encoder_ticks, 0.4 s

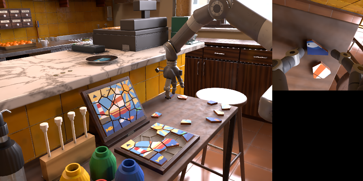R joints 1 52 -15 79 -1 59 44, 703 -114 28, 0 0 -100, 19 -98 0, 64, tips 0 -45 176, 30 124 157, 0 43 178, -30 124 157. Torso joints 707. Base. Camera -15 1039 517, 62 -71 -33, -76 -65 -3
2055,2638,1881,2947,2034,2723,2547,64,0,-45,176,30,124,157,0,43,178,-30,124,157,707,0,0,2048

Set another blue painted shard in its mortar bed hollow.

2056,2645,1882,2946,2038,2716,2548,53,0,-39,175,30,122,160,0,35,177,-30,122,160,707,0,0,2048
